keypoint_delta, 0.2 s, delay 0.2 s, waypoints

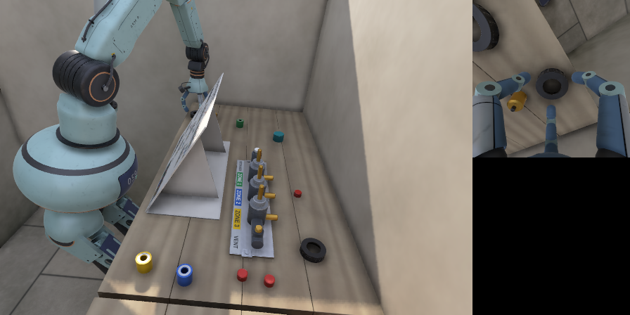R -136 489 1154, 0 100 0, -38 0 92, 75, tips 0 -45 146, 40 23 146, -39 22 146. Base. Camera 521, 4 53 85, 100 -8 0

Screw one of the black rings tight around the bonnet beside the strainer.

R500511500502500496498500504t500500500i500500500m499501500 B499500500
